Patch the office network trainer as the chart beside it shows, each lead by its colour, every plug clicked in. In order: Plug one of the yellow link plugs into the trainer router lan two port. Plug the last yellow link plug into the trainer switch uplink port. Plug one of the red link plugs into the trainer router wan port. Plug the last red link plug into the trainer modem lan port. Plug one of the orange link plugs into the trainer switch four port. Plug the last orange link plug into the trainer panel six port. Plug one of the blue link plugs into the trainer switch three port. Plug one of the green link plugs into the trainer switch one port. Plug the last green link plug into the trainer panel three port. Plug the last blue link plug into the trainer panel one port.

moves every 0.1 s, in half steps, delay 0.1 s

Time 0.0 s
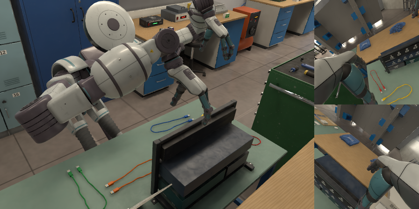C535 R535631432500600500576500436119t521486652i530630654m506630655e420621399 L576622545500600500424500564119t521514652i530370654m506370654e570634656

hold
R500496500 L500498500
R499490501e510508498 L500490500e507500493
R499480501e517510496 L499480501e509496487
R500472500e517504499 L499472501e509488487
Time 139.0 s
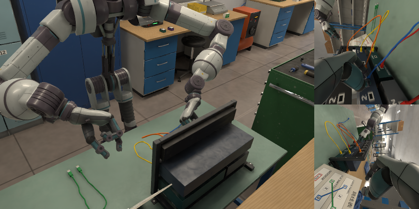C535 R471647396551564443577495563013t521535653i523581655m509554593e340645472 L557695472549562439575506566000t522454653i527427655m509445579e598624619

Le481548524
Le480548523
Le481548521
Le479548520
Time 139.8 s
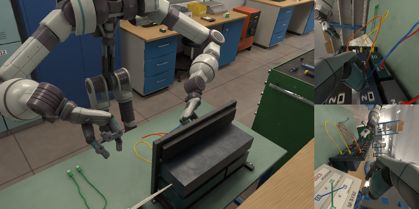C535 R471647396551564443577495563013t521535653i523581655m509554593e340645472 L557695472549562439575506566000t523455653i527427655m509445579e590643627

Le466554517
Le465554516
Le461556514
Le458556512
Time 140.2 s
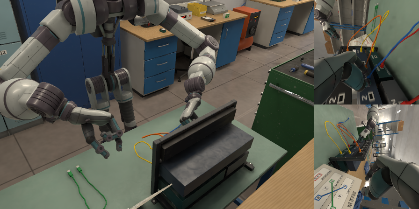C535 R471647396551564443577495563013t521535653i523581655m509554593e340645472 L557695472549562439575506566000t523455653i527427655m509445579e583654630

Le453558512
Le450560510
L497502501e447560508
Lt507472489e443560506
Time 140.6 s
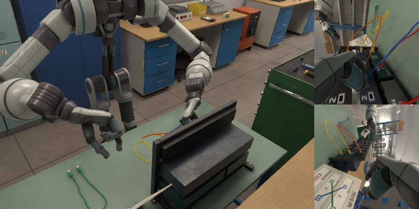C535 R471647396551564443577495563013t521535653i523581655m509554593e340645472 L557695472549562438575506566000t523455653i527427655m509445579e574665632

Le440562504
Le434562501
Le429562498
Le429558495
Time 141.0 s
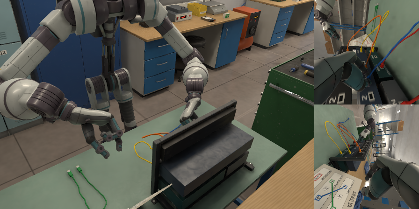C535 R471647396551564443577495563013t521535653i523581655m509554593e340645472 L557695472549562438575506565000t523455653i527427655m509445579e561677632

Re493486496
Re485470491
Re478460489
R499502502e476458490 Lt505476491i501525489
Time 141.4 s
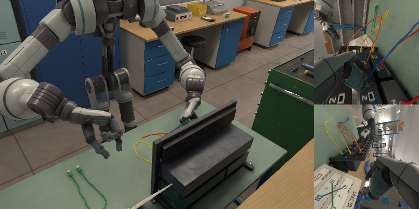C535 R471647396551564442578495563013t521535653i523581655m509554593e337640470 L557695472549562438575506566000t524455653i527427655m509445579e556681632

R491510507487508499500e452446506 L497502501t502490497i500511497
R483526518470518499500e429448530 L498500499t501500500i501500500
R476530528459520494500e423444540 Lt501500500i503499500
R477536531457516493500e432452541 Lt501500500
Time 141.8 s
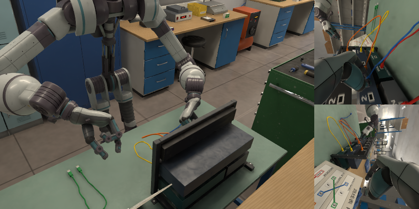C535 R468650397545556430583503556013t521535653i523581655m509554593e325629474 L557695472549562438575506566001t523457653i526426655m509445579e556681632

R479530527454510491500e446478545 L496498502t501500500i501500500
R478534526452502490500e457516556 L486490515t501502500i501498500
R475540527452496490500e467546567 L477482531t500507499i500494500m500501503
R470538524449492488500e467528560 L474464552t498509499i498492499m500501507e491500543
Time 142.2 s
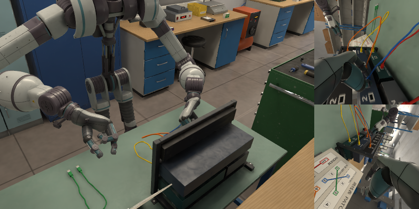C535 R464656401544528414586515549013t521535653i523581655m509554593e316630485 L555694474549562439575506566003t524458654i527424655m509445579e555682635

R467540525447486487500 L477450570t498506500i496495500m500502509
R466546522449480488500 L499448583i497499500m500501509
R467544520451474489500e485428477 L527446584i498501500m499500507
R469544517454468491500e498422460 L553448580502502501500t499500500
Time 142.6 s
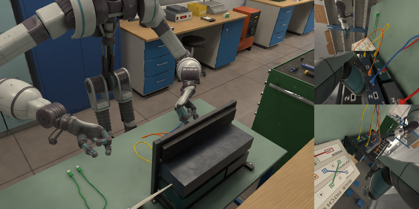C535 R457662406554492416582526551013t521535653i523581655m509554593e310622488 L553684490549562438575506566013t522465653i524418655m509447589e558676649

R468544516456464492500e509446461 L565450575
R465540512459462494500 L575450570m500499501
R464540514460460497500 L579454563502500501500e552404573
R465538512463456499500 L586452555e548400564
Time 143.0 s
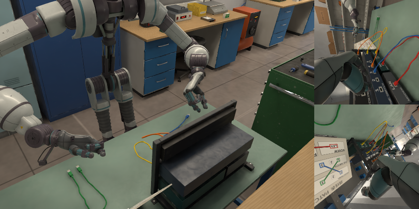C535 R451670411572466440569539561013t521535653i523581655m509554593e313615481 L566673505548562438576506565013t521465653i523419655m508446592e570657666

R466538510467454501500 L592454550502502501500e545398557
R469536509469452505500 L597456541
R471536510471452506500 L598458535
R470532508472450509500 L602454528
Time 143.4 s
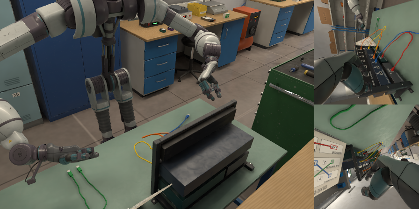C535 R445677416587457476546556569013t521535653i523581655m509554593e317620478 L585664515547563438577505564013t521465653i523419655m508446593e578636676

R472534509474450512500 L602456523502500501500e520444514
R473530507476450514500 L603458519e513468501
R474530508476450516500 L602460516
R474528508477452519500 L601464513500502500500
